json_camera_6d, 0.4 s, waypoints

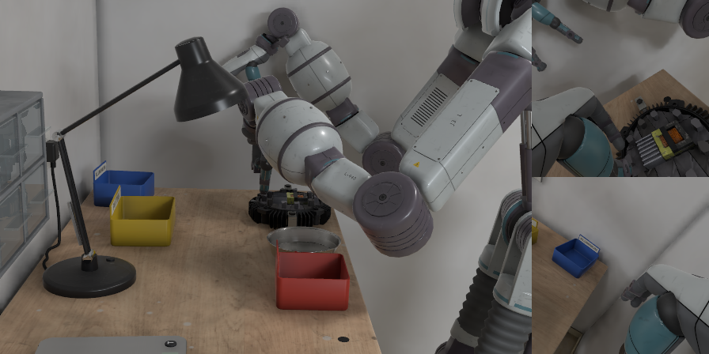R -75 -185 2020, -3 96 27, -100 -2 -2, 119, tips 21 -14 152, 30 130 154, 6 130 155. L -5 15 1766, -3 96 28, 7 28 -96, 7, tips 21 -39 153, 23 -78 155, 9 -55 93. Base. Camera 567, 3 -96 -27
{"right": {"position": [-0.075, -0.185, 2.020], "rotation": [0.010, 0.268, -0.963, -1.000, -0.024, -0.018], "gripper": 0.119, "thumb": [0.021, -0.014, 0.152], "index": [0.030, 0.130, 0.154], "middle": [0.006, 0.130, 0.155]}, "left": {"position": [-0.005, 0.015, 1.766], "rotation": [0.997, 0.008, 0.071, 0.066, 0.278, -0.958], "gripper": 0.007, "thumb": [0.021, -0.039, 0.153], "index": [0.023, -0.078, 0.155], "middle": [0.009, -0.055, 0.093]}, "base": [0.000, 0.000, 0.000]}

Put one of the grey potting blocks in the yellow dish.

{"right": {"position": [-0.075, -0.185, 2.020], "rotation": [0.010, 0.268, -0.963, -1.000, -0.024, -0.018], "gripper": 0.119, "thumb": [0.021, -0.014, 0.152], "index": [0.030, 0.130, 0.154], "middle": [0.006, 0.130, 0.155]}, "left": {"position": [-0.005, 0.039, 1.773], "rotation": [0.998, 0.014, 0.064, 0.058, 0.270, -0.961], "gripper": 0.007, "thumb": [0.021, -0.039, 0.153], "index": [0.024, -0.078, 0.154], "middle": [0.009, -0.054, 0.093]}, "base": [0.000, 0.000, 0.000]}
